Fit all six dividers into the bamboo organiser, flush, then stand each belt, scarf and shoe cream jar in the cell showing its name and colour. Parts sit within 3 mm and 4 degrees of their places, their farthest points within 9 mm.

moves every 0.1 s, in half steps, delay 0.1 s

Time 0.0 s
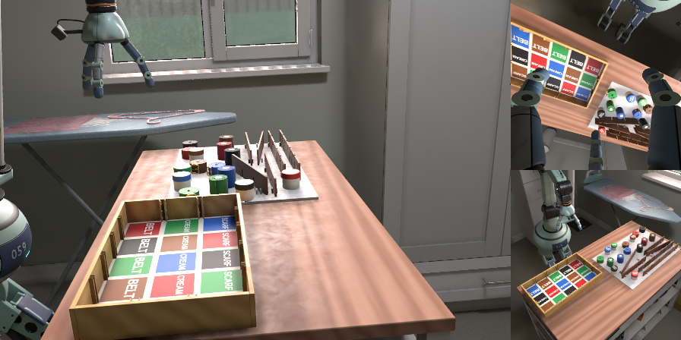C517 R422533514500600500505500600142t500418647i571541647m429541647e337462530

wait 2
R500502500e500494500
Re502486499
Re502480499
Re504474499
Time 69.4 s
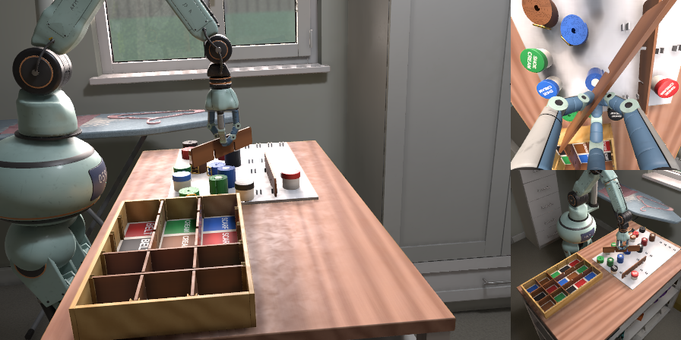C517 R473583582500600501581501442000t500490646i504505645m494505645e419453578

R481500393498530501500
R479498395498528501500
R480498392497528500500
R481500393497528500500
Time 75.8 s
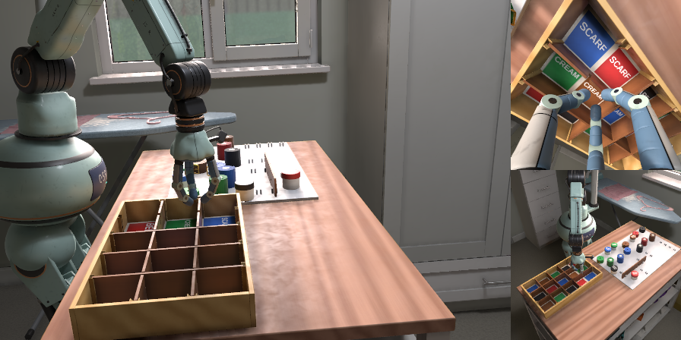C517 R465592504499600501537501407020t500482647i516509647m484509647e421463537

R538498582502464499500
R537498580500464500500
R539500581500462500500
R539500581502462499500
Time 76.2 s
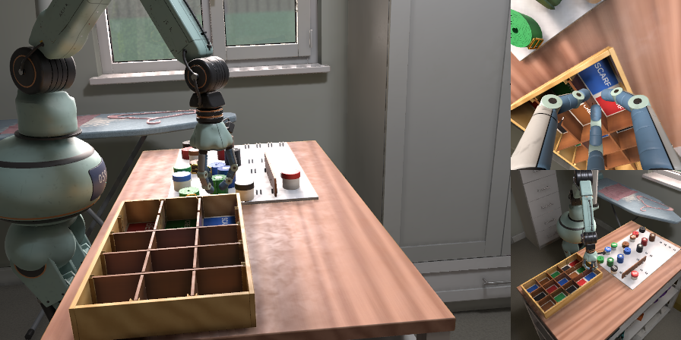C517 R473592522499600500561501421020t500482647i516509647m484509647e425462547

R538500582502464499500
R538498582502464499500
R538498582500464500500
R538500579500464500500
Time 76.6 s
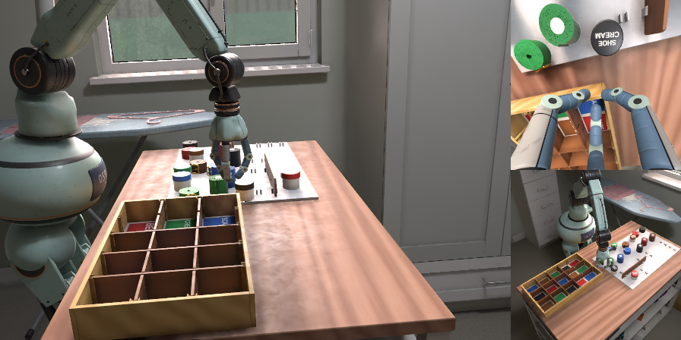C517 R482592540499600500581501441020t500482647i516509647m484509647e428462556

R539500581502464499500
R538500582502464499500
R538498582502464499500
R539500581502464499500
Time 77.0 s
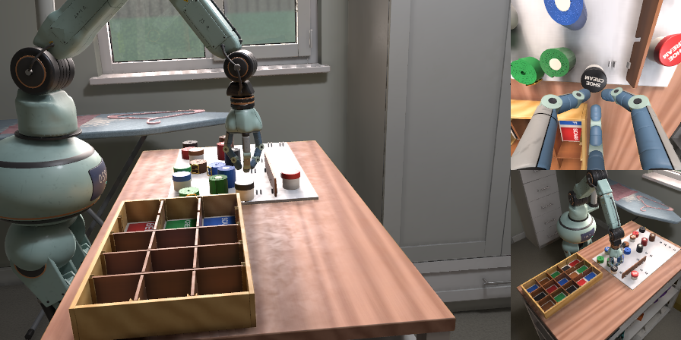C517 R490592557499600500594500465020t500482647i516509647m484509647e432465565

R539500581502462499500
R538500579502464499500
R535502579500466500500
R535506574500470500500
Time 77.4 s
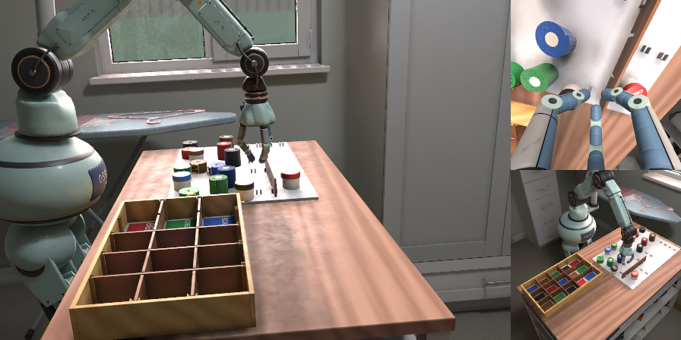C517 R499592575500600500600500493020t500482647i516509647m484509647e436469574

R529512561502480499500
R521516544502490499500
R512518526
R505516514
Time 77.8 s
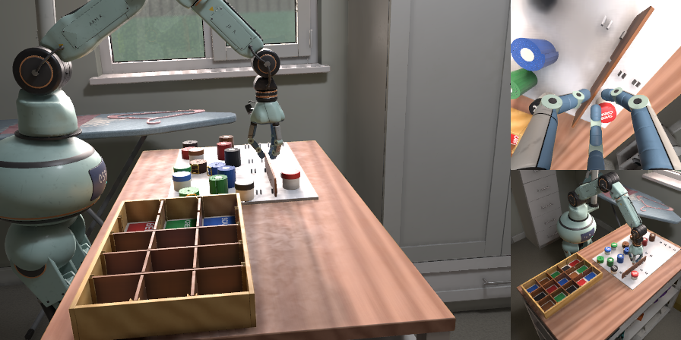C517 R505594588500600500600500509020t500482647i516509647m484509647e440474581

R502510506
R501504502
hold
hold
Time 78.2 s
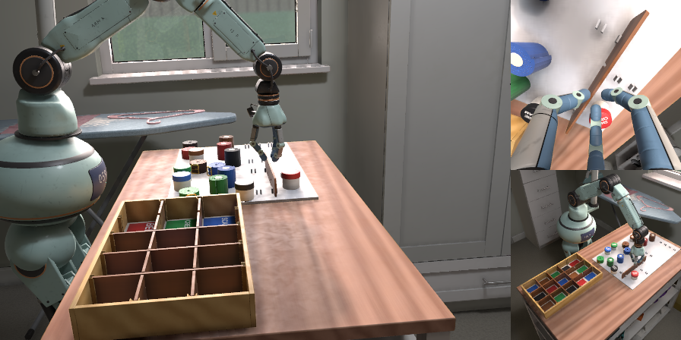C517 R506597590500600500600500509020t500482647i516509647m484509647e441476582

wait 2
R500508500
R500518500
R500530500
R500538500
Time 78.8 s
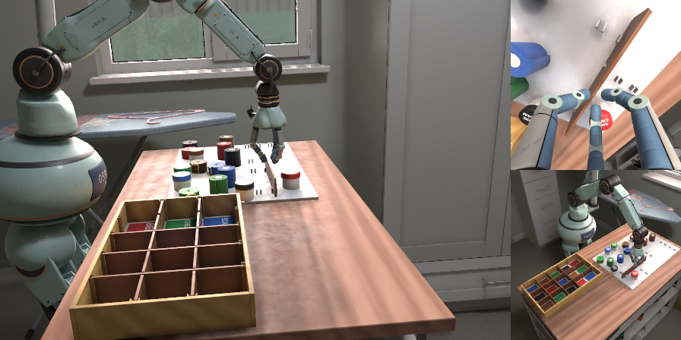C517 R506598590500600500600500509020t500482647i516509647m484509647e441477582

R500534500
R500522500
R500510500
hold
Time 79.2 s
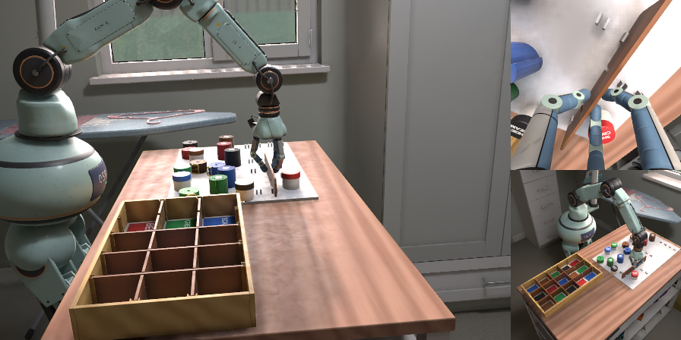C517 R506605590500600500600500509020t500482647i516509647m484509647e444482582

hold
Rt500506500i496498500m505497500
hold
Rt500506500i496498500m505497500
Rt500506500i496497500m505497500
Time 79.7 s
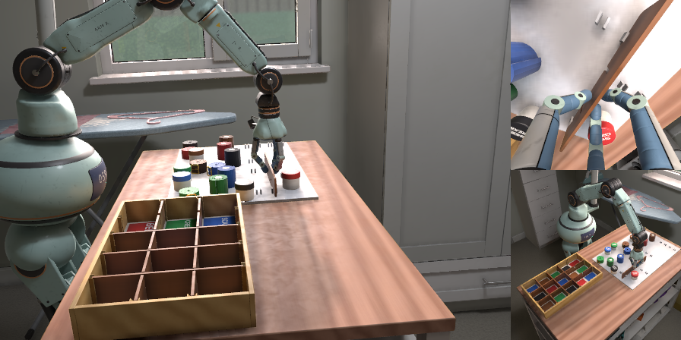C517 R506605590500600500600500509014t500486647i513508647m487507647e444482582

Rt500501500i496497500
Ri495497500m501499499
R500502500t500500499i494496500
Ri494496499
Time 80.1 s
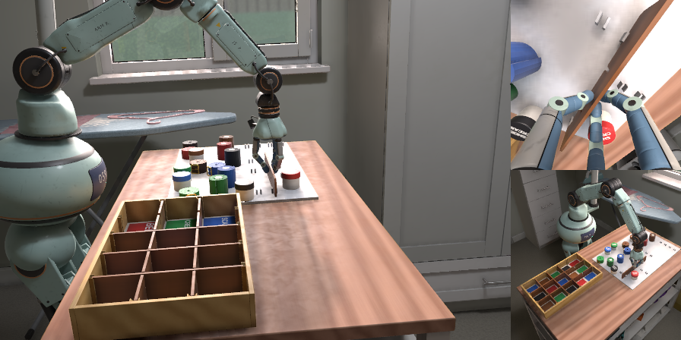C517 R506605590500600500600500509008t500487648i510506648m490506648e444482582

Rt500507497i494496496m506496497
Rt500516492i483489487m518489489
Rt500525485i474484477m527484479
Rt500526483i472482474m528483476
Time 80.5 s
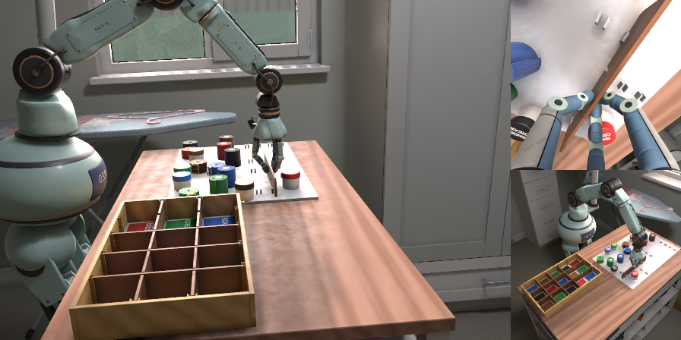C517 R506606590500600500600500509003t500488647i506505646m493505646e444482582

Rt500526483i473482475
Rm526483478
hold
hold
R500482500
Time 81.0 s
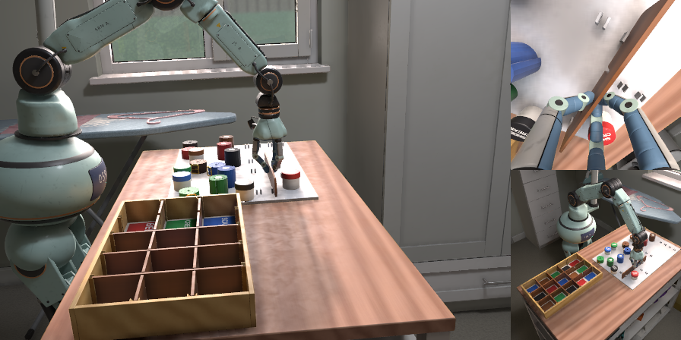C517 R506606590500600500600500509000t500490646i505505646m494505645e444482582

R500462500
R500434500t500525484i474482476m527483476
R496416495500502503500
R485420474500512500500
